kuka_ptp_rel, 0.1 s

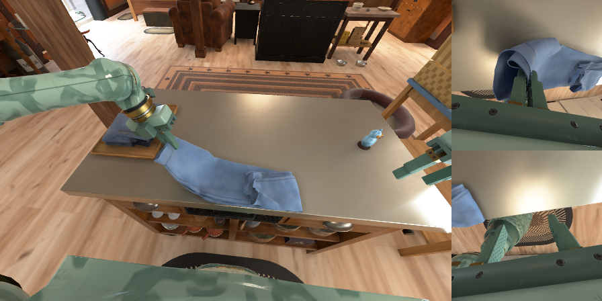R joints 80 89 -68 119 137 -110 66, 353 -399 1084, 1 18 -98, 0 -98 -18, 66. L joints 94 58 -93 114 123 -83 77, 428 194 1034, 0 -34 -94, -1 -94 34, 5. Torso joints 369. Base. Head 6 52. Camera 130 7 1405, 62 6 -78, 10 -100 0

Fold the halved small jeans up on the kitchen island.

R: PTP_REL {A1 -0.08, A2 -0.03, A3 -0.07, A4 -0.03, A5 -0.13, A6 0.13, A7 -0.08}
L: PTP_REL {A1 3.04, A2 -2.60, A3 -2.40, A4 -0.13, A5 0.39, A6 -1.56, A7 3.38}
L: GRIP(3.7)
